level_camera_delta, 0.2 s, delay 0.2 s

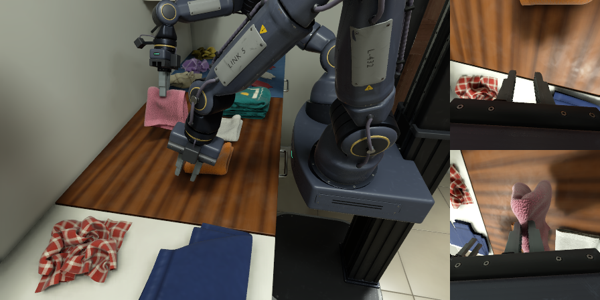R -198 363 778, -9 90 -42, 18 43 88, 10. L -105 438 489, -33 94 7, 92 34 -19, 28. Base. Camera 1349, -2 61 80, 100 3 0

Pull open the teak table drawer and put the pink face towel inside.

R499500500500500500495 L499500500 B488500500
